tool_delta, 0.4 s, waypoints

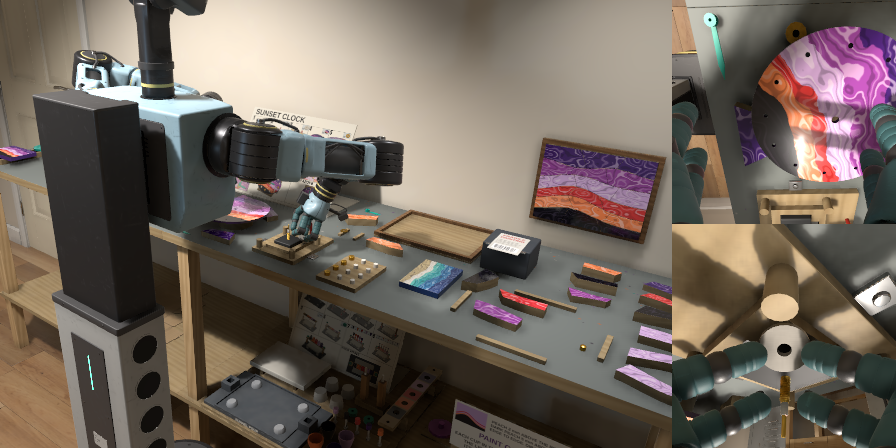R -81 617 1409, -47 88 -4, 15 4 -99, 18, tips 19 -17 109, 19 18 109, -19 16 109, -19 -16 109. L -329 518 1541, 0 100 0, 59 1 81, 112, tips 19 66 131, 19 -66 131, -19 -66 131, -19 66 131. Base. Camera 649, 1 38 93, 100 -4 0

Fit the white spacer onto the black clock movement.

R492500484500500500485t500504497i500493497m500495497r500505497 L500500500 B500500500
